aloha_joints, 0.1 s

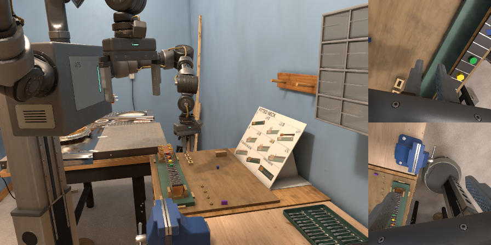R joints 152 39 -124 130 -68 41 -142, 381 -279 1343, 0 0 -100, -70 -72 0, 110. L joints 98 32 -121 119 -63 -7 -67, 436 233 1024, 0 0 -100, -87 -49 0, 21. Torso joints 905. Base. Camera 577 -877 1417, -13 96 -23, 99 13 -4
[1.706, 0.554, -2.120, 2.075, -1.093, -0.120, -1.174, 0.20, 2.656, 0.689, -2.168, 2.267, -1.187, 0.715, -2.472, 1.00, 0.905, 0.000, 0.000, 0.000]

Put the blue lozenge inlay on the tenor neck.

[1.711, 0.594, -2.153, 1.903, -1.055, -0.045, -1.397, 0.19, 2.662, 0.688, -2.168, 2.263, -1.192, 0.722, -2.478, 1.00, 0.902, 0.000, 0.000, 0.000]
